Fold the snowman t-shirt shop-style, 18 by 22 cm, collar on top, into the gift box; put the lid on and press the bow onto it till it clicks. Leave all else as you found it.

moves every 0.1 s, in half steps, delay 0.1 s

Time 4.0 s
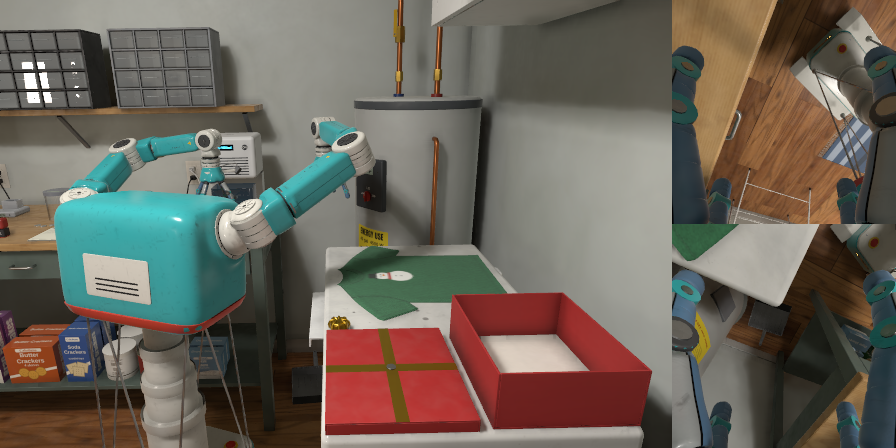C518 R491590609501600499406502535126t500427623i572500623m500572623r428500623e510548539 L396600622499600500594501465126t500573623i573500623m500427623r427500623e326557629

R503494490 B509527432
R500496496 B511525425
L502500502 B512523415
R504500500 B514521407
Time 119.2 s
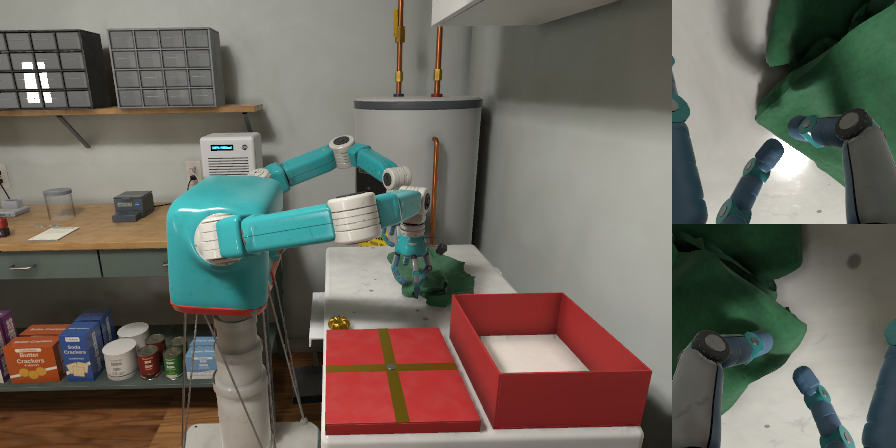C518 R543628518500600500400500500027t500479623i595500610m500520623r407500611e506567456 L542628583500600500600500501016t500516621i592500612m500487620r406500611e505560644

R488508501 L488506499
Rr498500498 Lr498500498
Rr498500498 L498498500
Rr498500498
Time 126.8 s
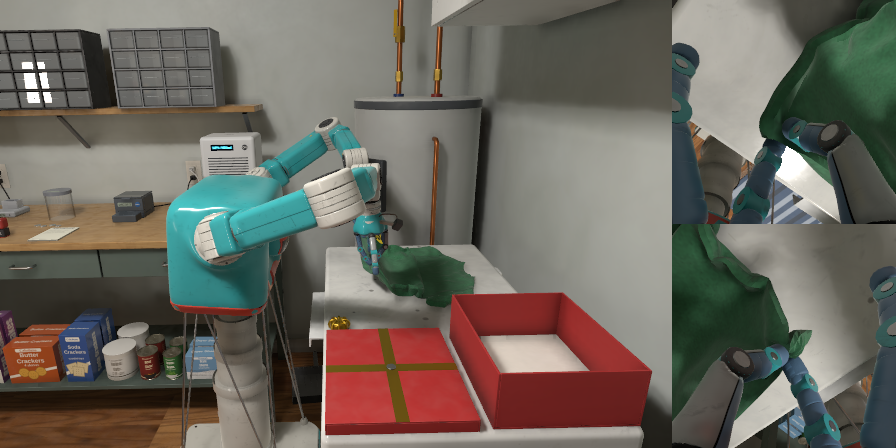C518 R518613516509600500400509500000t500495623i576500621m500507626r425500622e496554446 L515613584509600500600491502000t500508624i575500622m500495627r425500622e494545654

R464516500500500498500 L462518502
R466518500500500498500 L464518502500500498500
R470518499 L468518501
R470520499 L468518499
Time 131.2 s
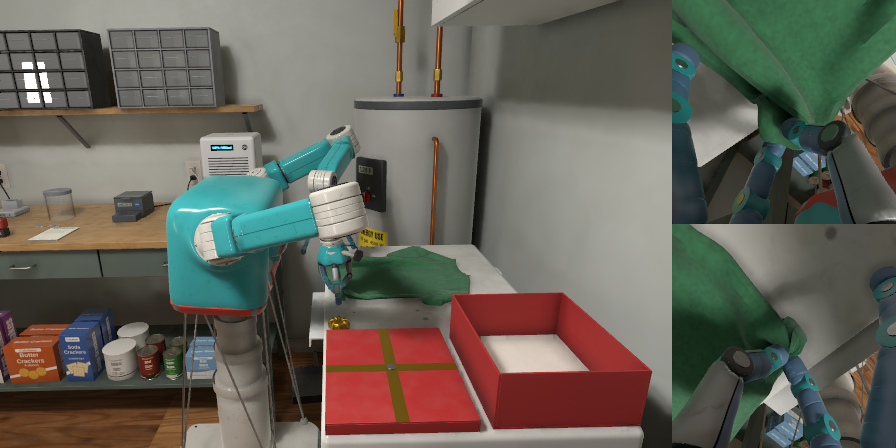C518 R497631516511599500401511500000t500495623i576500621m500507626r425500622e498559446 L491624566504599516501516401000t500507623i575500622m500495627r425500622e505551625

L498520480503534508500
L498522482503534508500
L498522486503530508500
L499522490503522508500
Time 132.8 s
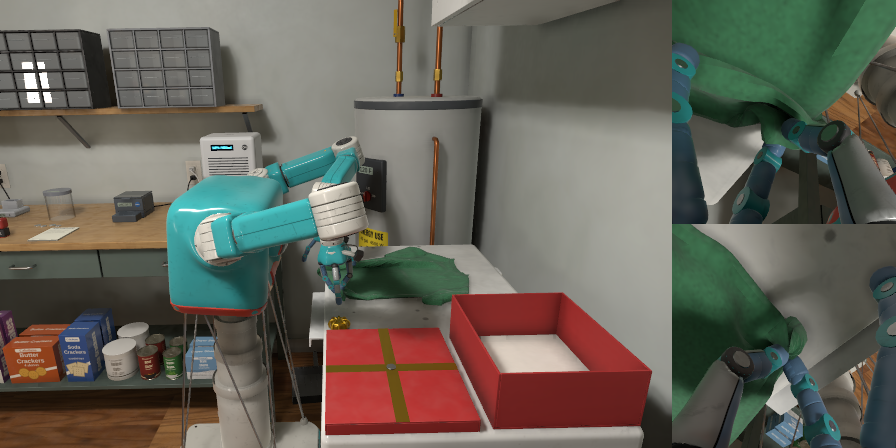C518 R498631515510599500401510499000t500495623i576500621m500507626r425500622e498559445 L491630563501599514485514402000t500507623i575500622m500495627r425500622e508557623

R502494498 L500480514493464493500
L502484514495464492500e490476521
R500496498 L500486514495464492500
R500496498500500502500 L500490514493464493500
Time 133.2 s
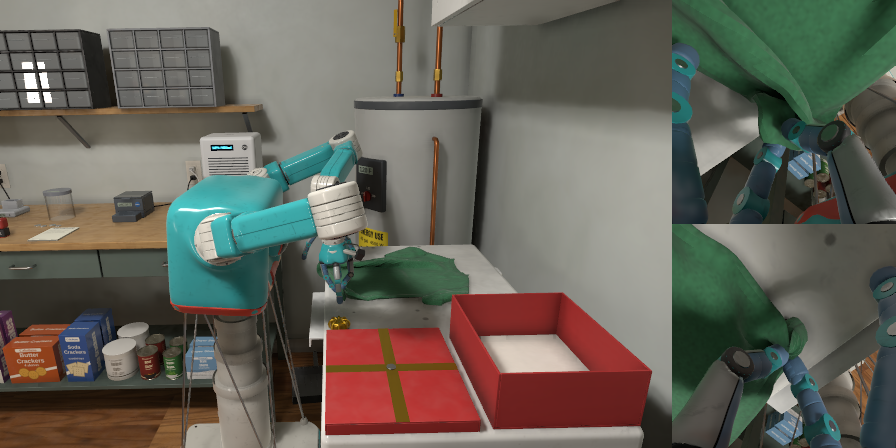C518 R498630515510600500400510500000t500495623i576500621m500507626r425500622e498559445 L492627566503599511513510401000t500507623i575500622m500495627r425500622e506553628

R502496498 L502494516493464493500
L502496516495464494500
R500498498 L500498516496464496500
R500498498 L500498518494464499500
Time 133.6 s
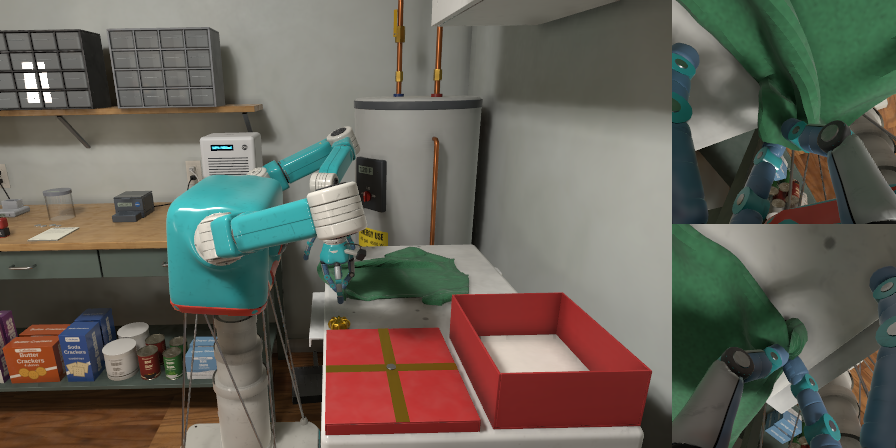C518 R499630515509600500400509500000t500495623i576500621m500507626r425500622e497559444 L492626570505600508540505408000t500507623i575500622m500495627r425500622e505551633

R502498498 L500498520494464499500
R502498498500500502500 L500498520494464497500
R502498496 L500498518494464497500
L500498518494464499500
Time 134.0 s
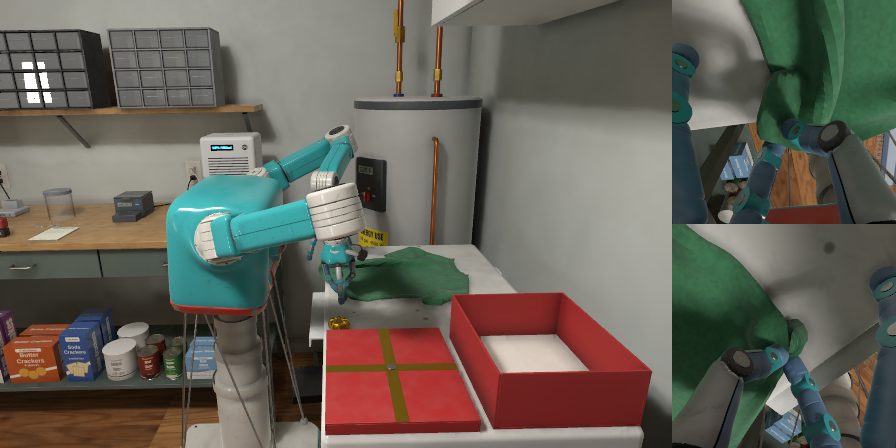C518 R499630514508600501400508500000t500495623i576500621m500507626r425500622e497559443 L493626574505600504563500423000t500507623i575500622m500495627r425500622e503550639

R500496498 L500498520494464499500
R502496498 L502498520494464497500e486490524
R502498496 L502498518496462496500
L500500516496464498500
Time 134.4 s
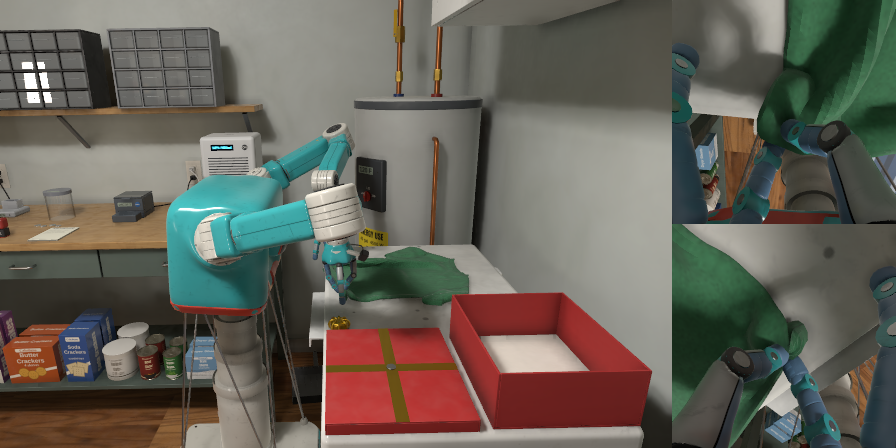C518 R500630513508600501400508500000t500495623i576500621m500507626r425500622e496560443 L493627578506600501582496443000t500506622i575500622m500495627r425500622e500549645

R500498498 L502500514494464499500t500465466
R500500500 L502504514496464498500
R500502498500500502500 L501508512498462500500
R500504498 L503514510498462500500
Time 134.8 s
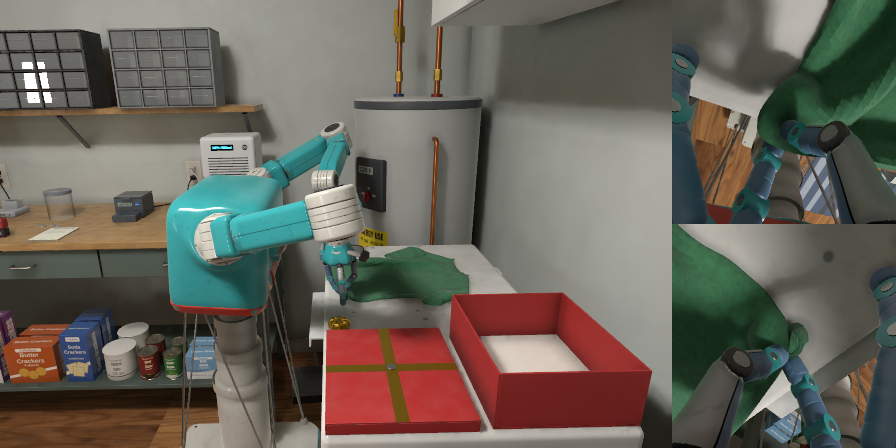C518 R500631513507600501400507500000t500495623i576500621m500507626r425500622e496560442 L494628581507600500595494468000t500506622i575500622m500495627r425500622e499549648

R500506498 L503516510498464500500
R500508500 L501518510498466500500
R500508500 L501518508498470500500
R500504500 L503514506498476498500
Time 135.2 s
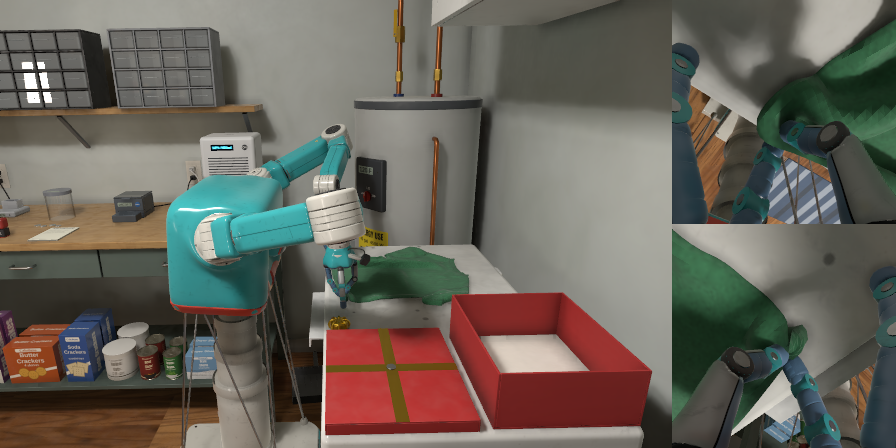C518 R500633513507600501400507500000t500495623i576500621m500507626r425500622e497561442 L494632583506600500600494494000t500505622i575500622m500494627r425500622e500551649

R500502498 L501508506498484498500
R498500498 L498502504500492500500
L498500500
L500498498500500500500
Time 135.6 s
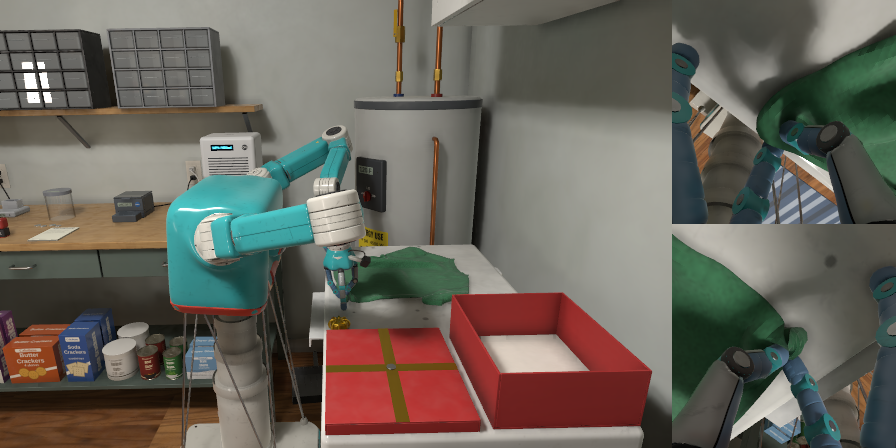C518 R500633513507600501400507500000t500495623i576500621m500507626r425500622e497562442 L495634583507600500600493501000t500505622i575500622m500494627r425500622e500552649

L500498500
Le498494498
hold
hold
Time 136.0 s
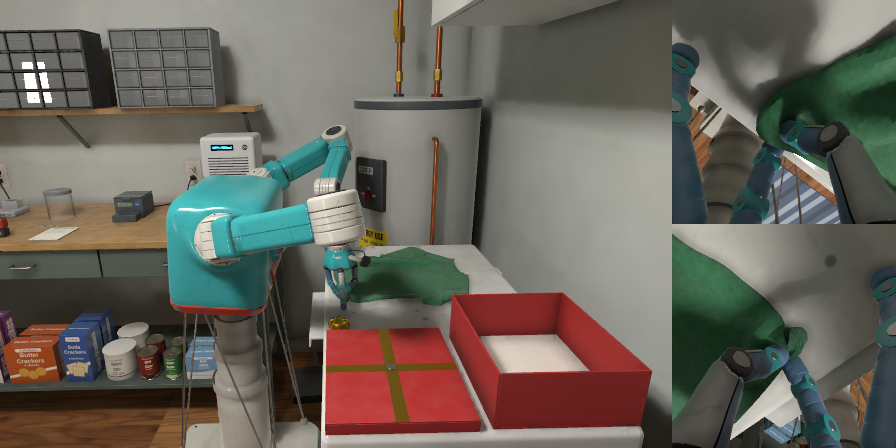C518 R500633513507600501400507500000t500495623i576500621m500507626r425500622e497562442 L495634583507600500600493501000t500505622i575500622m500494627r425500622e500551649

hold
R498498500t500534466m500454439 L496498500t500466468m500549436
R496496500t500525478i505500498m500461458r495500498 L496496500500500502500t500475479i506500498m500541456r495500497
R496496500498500502500t500503493i514500493m500485484r488500494 L496496500t500497494i514500493m500518481r487500493
R498494500498500504500t500485500i516500490m500511497r483500489 L498496500500500504500t500515501i516500491m500488496r484500491
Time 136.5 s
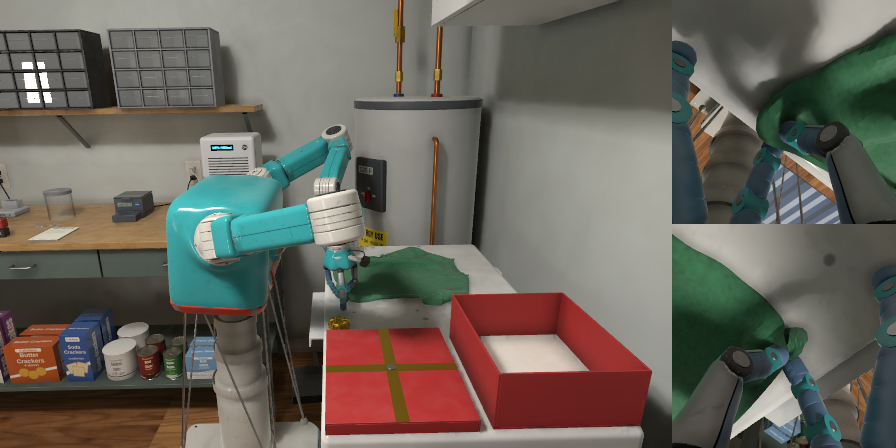C518 R500633513506600500400506500000t500495622i582500619m500508624r420500620e497562442 L494634583506600500600494501000t500505621i582500619m500493626r420500620e500551649

R498494500t500482501i512500492m500515498r486500490 L498494500t500518502i512500492m500484496
R498494498t500482503m500518501r490500492 L498492500t500519503m500481498r491500493
R498494500500500502500t500493501i504500496m500510501 L498492500t500508501i504500497m500489501
R498494500t500499501i503500497m500503501r497500497 L498494500500500502500t500501500i504500496m500496501r496500496
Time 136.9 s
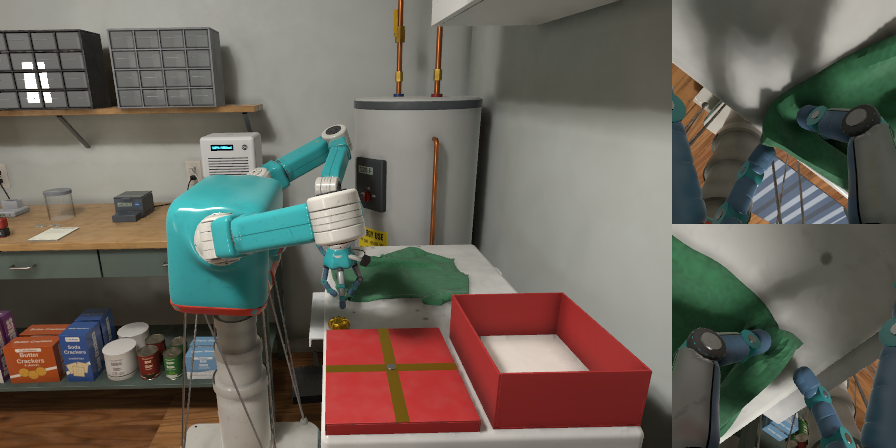C518 R500632513504600500400504500032t500476623i592500612m500522622r406500610e497561442 L494633583505600500600495501033t500524623i593500611m500478622r406500611e500551650

R500494500t500502500i503500497 Li503500497
R500494500i504500496 L500496500t500498500i503500497m500501501
Rt500501500r500500501
Rr499500500 L498496500
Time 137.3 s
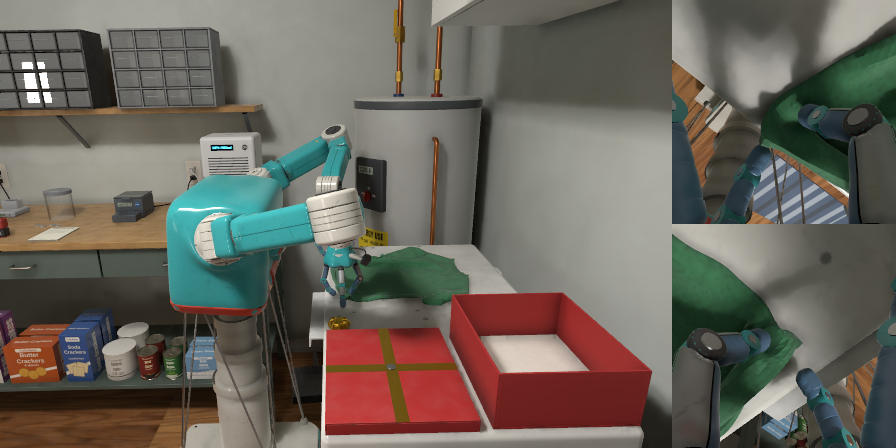C518 R500632513504600500400504500030t500478623i592500612m500522623r404500608e497561442 L494632583504600500600496501031t500522623i594500611m500478623r404500609e499551650

Lr499500500
hold
R498494500 L498494500i502500498m500501499
R498478500500502502500t500505498i504500497m500493497r501500501 L496476500498502502500t500496498m500508497r502500501
R500458500500504504500t500501500i504500496m500498500 L496456500498504504500t500498500m500502500r501500500
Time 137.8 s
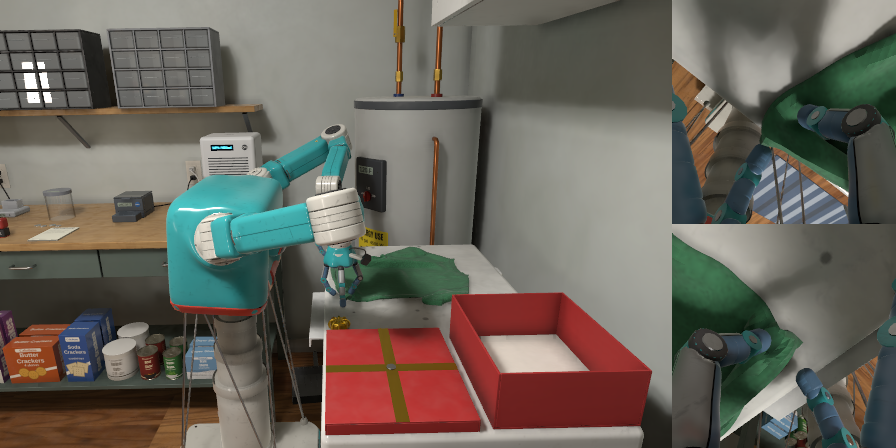C518 R500631513504600500400504500030t500479623i592500612m500522623r403500608e496560442 L494632583503600500600497501030t500522623i594500611m500479623r404500608e499550651

R504444498500510504500t500505498i503500497m500492497r501500501e481466494 L498442504500510504500t500494498i502500498m500509497r501500501
R510438497500518504500t500510495i498500501m500486493r503500503 L505436506500516504500t500489495i499500500m500516492r502500502
R526440497500526504500t500499501i502500499m500502501r500500499 L521440510500522502500t500501501i502500498m500497501r499500499
R544446497500530502500r499500499 L541446512500528502500i502500498r499500499
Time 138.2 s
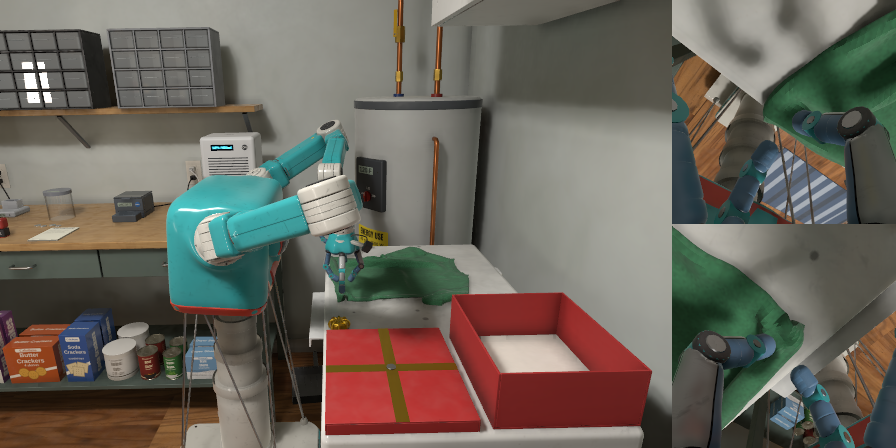C518 R502619512501600500401501510011t500487620i594500610m500511618r405500610e493554441 L495619584500600499600500492009t500513619i591500613m500491618r406500610e494546655

R562452495500534500500 L560452514500530500500
R574456494500534500500t500497501 L572456516500530500500t500503501i503500498
R582460495500534500500m500502501 L579460520502530500500e499504506
R586466497500534500500 L583466519502530498500i503500497
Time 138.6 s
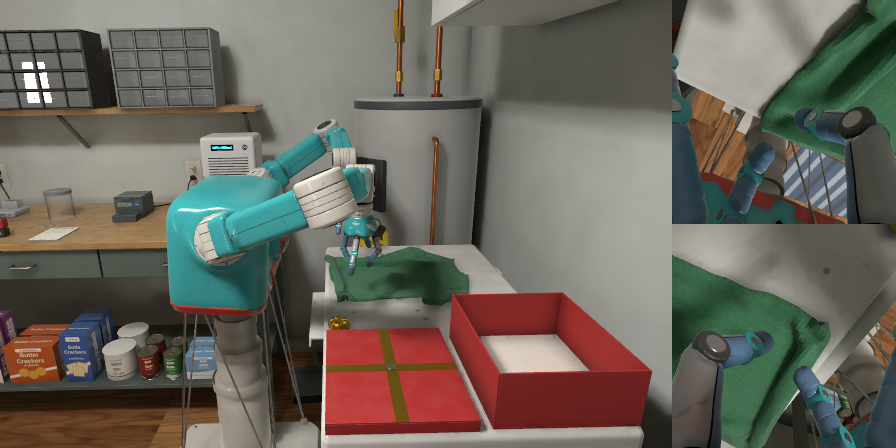C518 R516610511500600500406500534026t500480623i596500608m500519623r404500608e493552443 L509610587499600499595500470026t500520623i592500613m500480623r404500609e493548658

R582472495500534498500e513492525 L578470518500528498500i504500496
R578476496500532498500 L572476516500528500500
R574478496500532500500 L568478515500530500500
R574480494500532500500 L566480515500530498500
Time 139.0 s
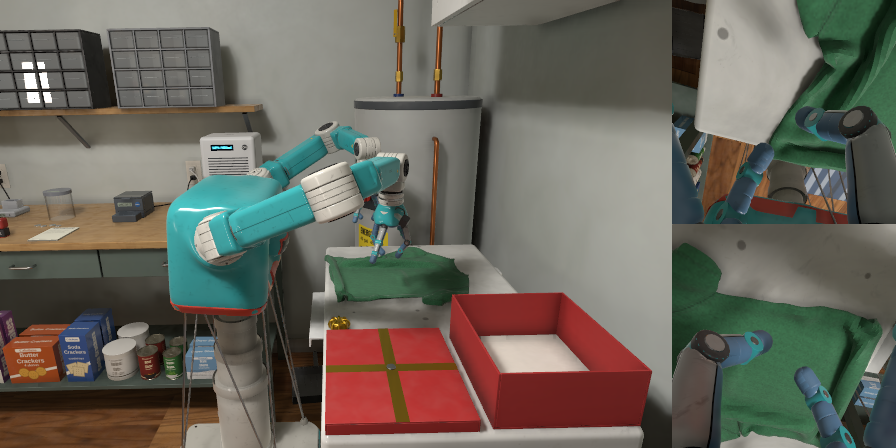C518 R534604511500600500418500557027t500480623i596500608m500520623r404500608e497552449 L526604591499600500587501451026t500520623i595500609m500480623r404500609e495550657

R576482496500532498500 L566482515500528498500
R576484498500532498500e521500546 L566482515502528498500
R578486496500532500500 L568484515502528498500
R578484496500532500500 L568486515500528500500
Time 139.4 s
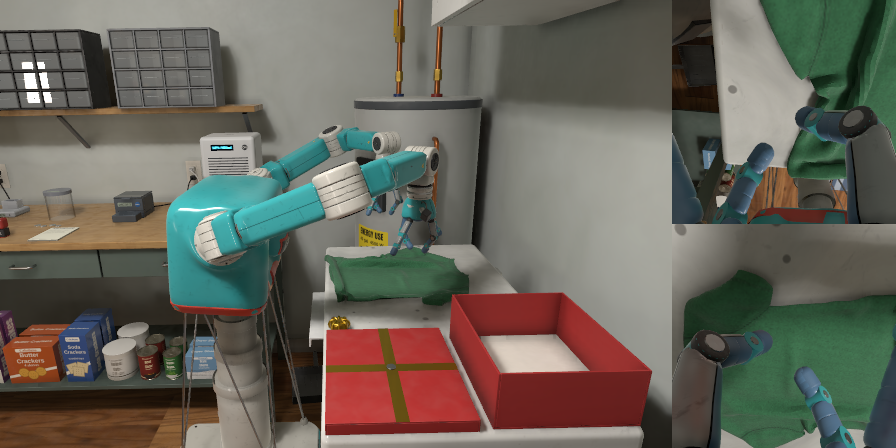C518 R551601510500600500434500575027t500480623i596500608m500520623r404500608e502553459 L541601595500600500574500433026t500520623i596500608m500480623r404500609e499553653

R574488496500530498500 L564490513500528500500
R568492497500526498500 L556492512500524498500
R552494496500520498500 L543494509500518498500
R536496498500516498500 L529496507500512498500
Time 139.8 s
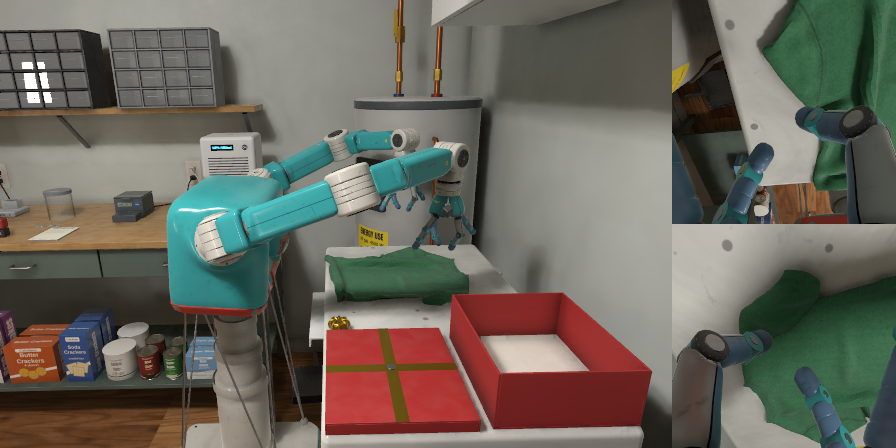C518 R567599509500600500451500587027t500480623i596500608m500520623r404500608e507556472 L554599598499600500561500421026t500520623i596500608m500480623r404500609e503555647

R518496498 L514496502500508498500
hold
L498496500500500500500
hold
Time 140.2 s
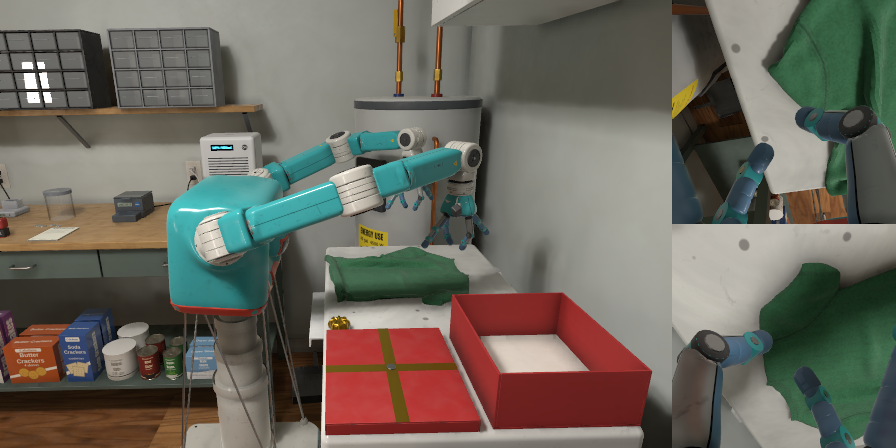C518 R571599509500600500455500590027t500480623i596500608m500520623r404500608e507557475 L557599598500600500557500418026t500520623i596500608m500480623r404500609e503556646

R498498500 L498498500
R500508500e506520501 L498506498e502510500
R500522500500500502500e514550497 L498522498e506530501
R500540500e517574492 L500538500e511550505
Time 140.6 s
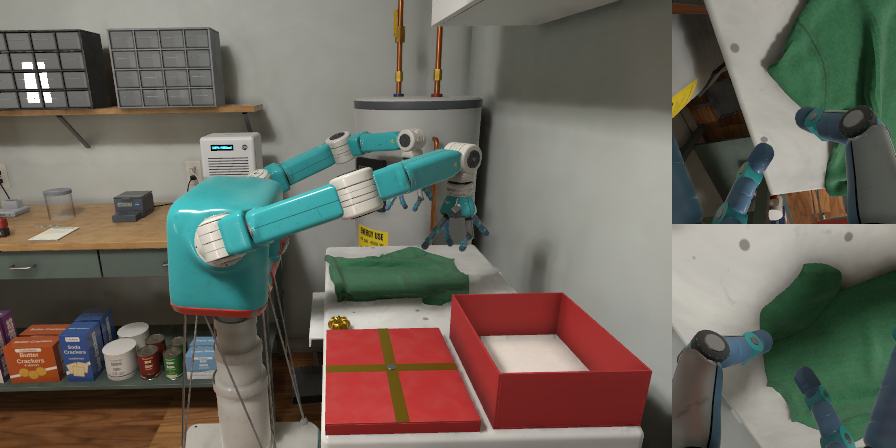C518 R571602509500600500455500589027t500480623i596500608m500520623r404500608e509562474 L557602598500600500557500418026t500520623i596500608m500480623r404500609e504559646

R500548500e517582488 L500548502e513562507
R498556500e517586488 L498554502e513568509
R498550500e515578492 L498550500500500500500e511562507
R498544500498500500500e513570495 L498544500e510556503
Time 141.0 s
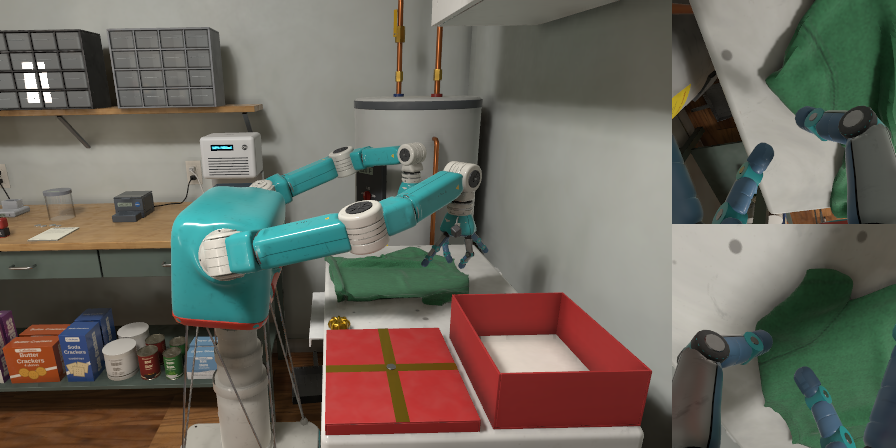C518 R571614509500600500455500590027t500480623i596500608m500520623r404500608e512580472 L558614598499600500557500418026t500520623i596500608m500480623r404500609e506572648

R498540500e512564497 L498538498e510554503
R496540500500500500500e512566495 L498538500e511554505
R498536500e512562495 L498536500e511550505
R498532500e512560497 L498534500e511550505
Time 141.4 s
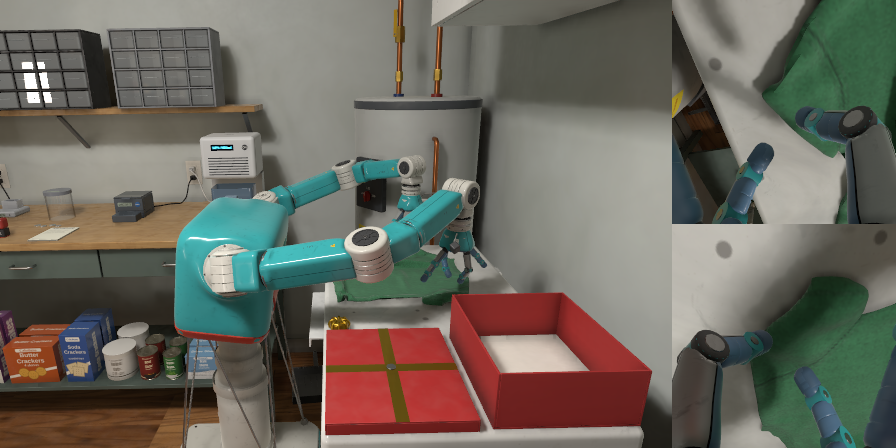C518 R571623509500600500456500590027t500480623i596500608m500520623r404500608e515594471 L558623598499600500557500418026t500520623i596500608m500480623r404500609e508584649

R496524500e512558501 L496526500e510550503
R496512500e508542501 L496512500e508536503
Re504516502 L496498500e506516501
R496494500500500498500
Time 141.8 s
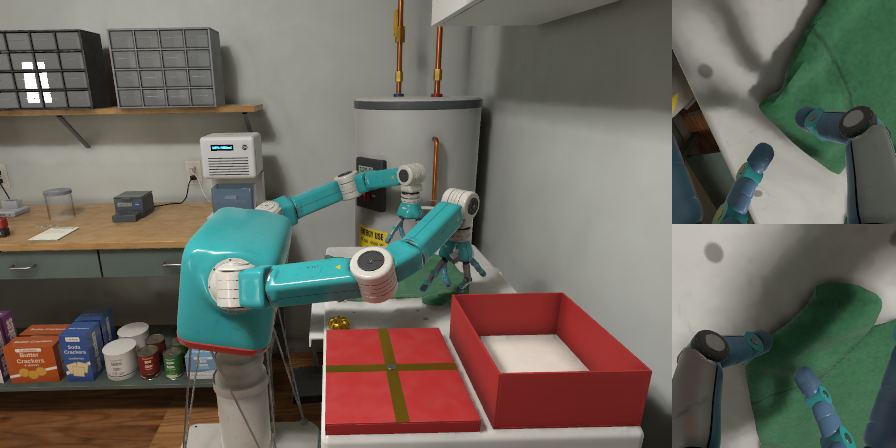C518 R571627509500600500456500590027t500480623i596500608m500520623r404500608e517602471 L558627598500600500557500418026t500520623i596500608m500480623r404500609e510591650

hold
hold
hold
R498502500 L498504498
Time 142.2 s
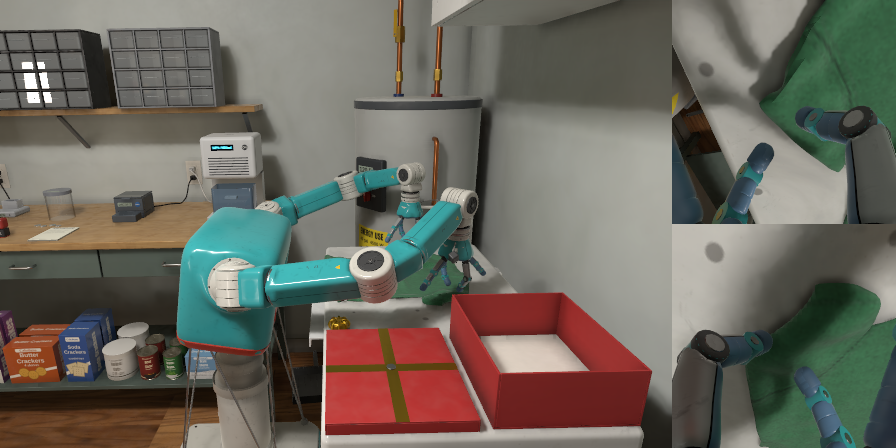C518 R571627509501600500456500590027t500480623i596500608m500520623r404500608e516602471 L557627598499600500557500418026t500520623i596500608m500480623r404500609e510591650

R498508502 L500510498
R498516502e499502492 L502516498
R496520502e501504492 L502520496
R496520500e499504488 L500522496500500498500
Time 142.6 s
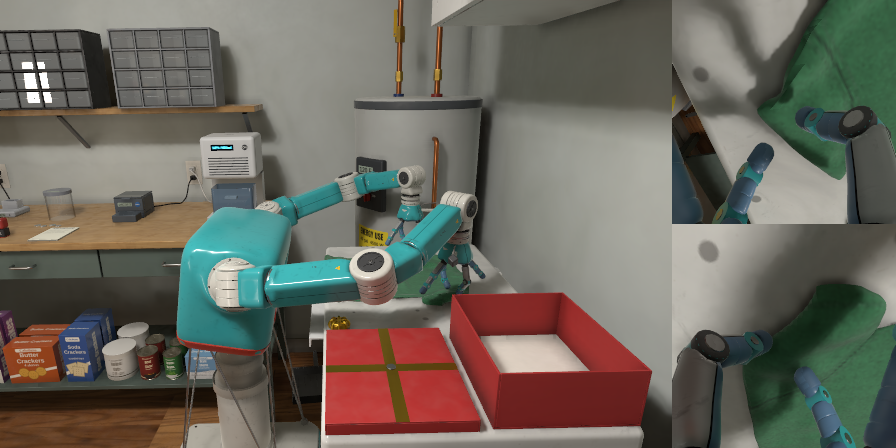C518 R571630510500600500456500590027t500480623i596500608m500520623r404500608e516603469 L558630598499600500557500418026t500520623i596500608m500480623r404500609e510593650

R498522502e501506494 L500522498
R498518502e499504492 L502520498
R496516502e499502492 L500518498
R498512500500500502500e500500498 L500514498
